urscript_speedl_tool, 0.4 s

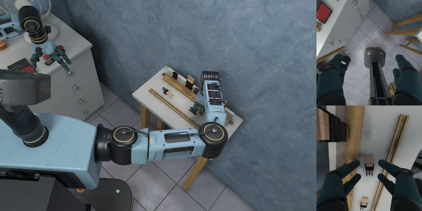R 258 982 607, 4 100 0, -51 2 -86, 39, tips 18 -28 131, 19 27 131, -19 28 131, -19 -28 131. L -403 775 674, 0 100 0, 100 0 -5, 112, tips 19 66 131, 19 -66 131, -19 -66 131, -19 66 131. Base. Camera 1043, 4 85 53, 100 -5 0

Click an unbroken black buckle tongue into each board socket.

speedl(in_tool([0.000, 0.000, -0.001, 0.00, 0.01, -0.01]), a=5) # right
rq_move(167) # right
set_thumb([0.000, 0.000, 0.000]) # right
set_index([0.000, 0.000, 0.000]) # right
set_middle([0.000, 0.000, 0.000]) # right
set_ring([0.000, 0.000, 0.000]) # right
speedl(in_tool([0.000, 0.000, 0.000, 0.00, 0.00, 0.00]), a=5) # left
rq_move(0) # left
set_thumb([0.000, 0.000, 0.000]) # left
set_index([0.000, 0.000, 0.000]) # left
set_middle([0.000, 0.000, 0.000]) # left
set_ring([0.000, 0.000, 0.000]) # left
set_base([0.000, 0.000, 0.000])
